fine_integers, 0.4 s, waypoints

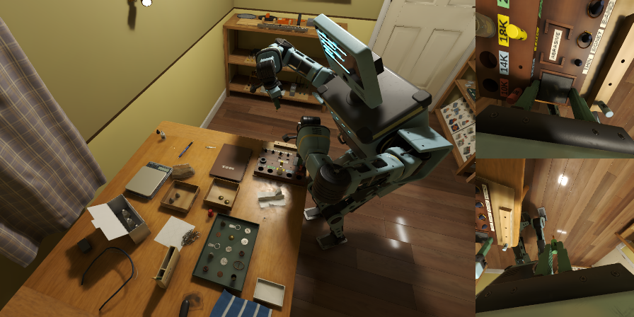R 366 -267 163, -36 -1 -93, 1 -100 1, 11. L 341 -1 29, 1 0 -100, -53 -85 0, 59. Base. Camera 806 665 843, -17 -67 -72, -97 25 0
36599,-26681,16316,30778,83,-5807,1089,34064,-54,2943,-30170,8651,-101,5864,0,0,0

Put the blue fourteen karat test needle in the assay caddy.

36621,-26641,16245,30778,83,-5808,889,34044,-124,3898,-30120,8769,-44,5864,-12,-13,3
